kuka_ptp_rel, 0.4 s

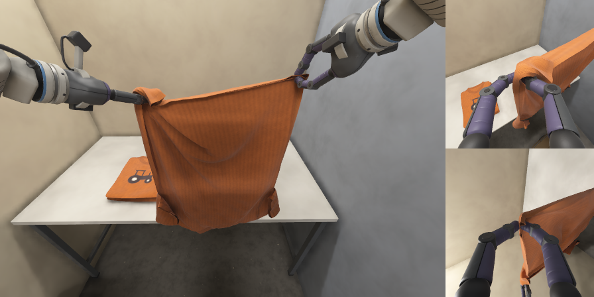R joints 135 38 -87 104 -78 -4 -26, 509 -206 1443, 80 20 -56, -57 0 -82, 0, tips 0 -7 147, 0 8 148. L joints 137 50 -107 119 -45 -9 -134, 508 175 1394, 78 -45 -43, -50 -87 0, 0, tips 0 7 147, 0 -10 148. Torso joints 646. Base. Head -3 35. Camera 104 -4 1531, 81 -4 -58, -5 -100 0

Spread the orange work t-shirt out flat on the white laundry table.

R: PTP_REL {A1 -1.02, A2 -0.26, A3 2.10, A4 -0.27, A5 -1.56, A6 -0.55, A7 -0.18}
L: PTP_REL {A1 -2.09, A2 0.22, A3 3.18, A4 -0.32, A5 -1.90, A6 -0.27, A7 -0.51}
SET_torso({t1 -35.6})
